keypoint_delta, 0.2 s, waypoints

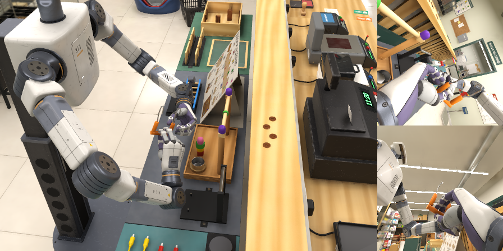R -111 860 993, -30 -5 95, 35 -94 7, 9, tips 15 34 123, 24 58 125, 7 58 125, -10 42 56, -22 42 51. L -67 847 1020, -59 -18 -79, -74 -26 62, 26, tips 15 -26 124, 23 -67 125, 6 -67 125, -10 -40 66, -22 -39 59. Camera 1887, -1 64 77, 100 2 0

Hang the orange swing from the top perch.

R500500500503492501497508500t502517494i499492497m499492496r500500500l501499501 L496497495497501502504503497t500500500i500500500m500500500r500500500l500500500
